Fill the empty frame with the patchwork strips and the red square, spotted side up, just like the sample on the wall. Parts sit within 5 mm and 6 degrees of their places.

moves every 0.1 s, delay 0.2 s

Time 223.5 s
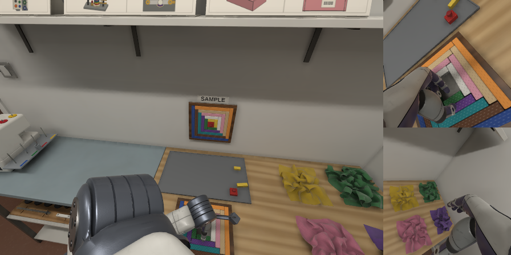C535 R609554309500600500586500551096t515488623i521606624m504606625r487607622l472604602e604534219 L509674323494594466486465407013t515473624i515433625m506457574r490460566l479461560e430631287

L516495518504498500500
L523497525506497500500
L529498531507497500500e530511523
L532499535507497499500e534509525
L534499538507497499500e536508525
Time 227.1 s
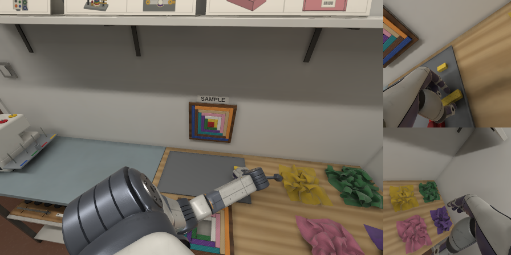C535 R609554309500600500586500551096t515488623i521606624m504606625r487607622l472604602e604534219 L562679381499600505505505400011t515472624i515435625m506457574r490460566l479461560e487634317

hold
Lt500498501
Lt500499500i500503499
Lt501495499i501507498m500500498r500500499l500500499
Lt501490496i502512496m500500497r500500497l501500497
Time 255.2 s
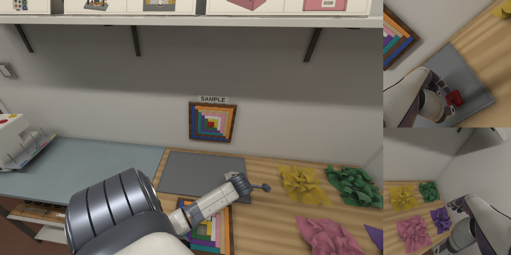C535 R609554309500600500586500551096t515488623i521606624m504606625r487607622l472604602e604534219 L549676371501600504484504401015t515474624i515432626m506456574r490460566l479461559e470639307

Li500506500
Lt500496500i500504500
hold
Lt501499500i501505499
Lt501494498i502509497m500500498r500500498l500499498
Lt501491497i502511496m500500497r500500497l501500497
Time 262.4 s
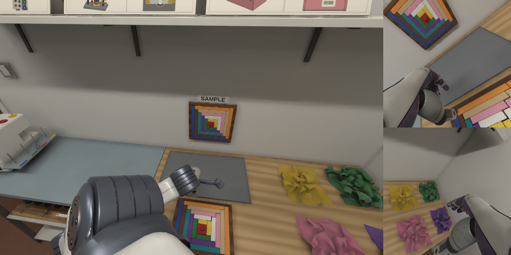C535 R609554309500600500586500551096t515488623i521606624m504606625r487607622l472604602e604534219 L500649356502600502486502401025t515481625i515426625m506457574r490460566l479461559e423625297

hold
hold
hold
hold
hold
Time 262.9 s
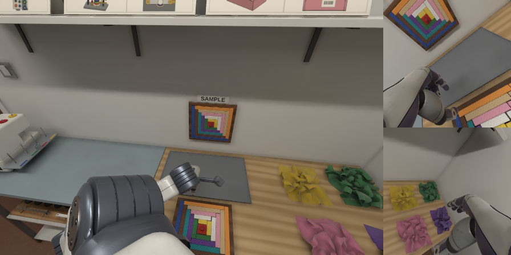C535 R609554309500600500586500551096t515488623i521606624m504606625r487607622l472604602e604534219 L500648357502600502486502401025t515481625i515426625m506457574r490460566l479461559e423625298

hold
hold
hold
hold
hold
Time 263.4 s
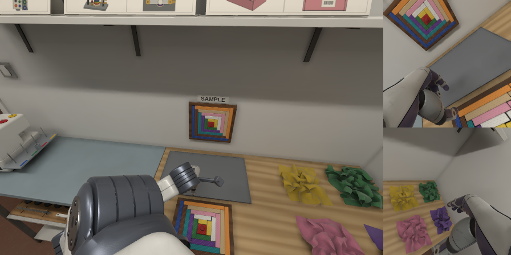C535 R609554309500600500586500551096t515488623i521606624m504606625r487607622l472604602e604534219 L500648357502600502486502401025t515481625i515426625m506457574r490460566l479461559e423625298

done
